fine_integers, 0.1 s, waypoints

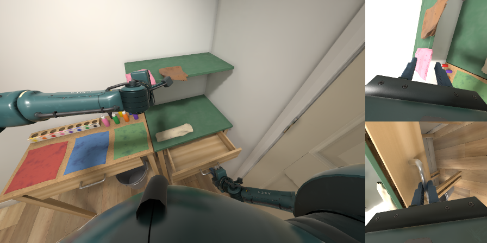R 375 -238 722, 76 13 -64, -63 -13 -77, 12. L 578 41 1200, 95 -8 -30, -31 -5 -95, 46. Base. Head -10 45. Camera 110 -15 1438, 69 -12 -71, -17 -98 0
37454,-23759,72198,-18330,15143,-7190,1162,57829,4059,119953,-14524,14558,-11484,4600,0,0,0,-1754,7869

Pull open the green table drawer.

36649,-23673,72202,-18272,15188,-7214,31,57788,4096,119978,-14525,14553,-11488,4600,-21,-20,0,-1768,7692
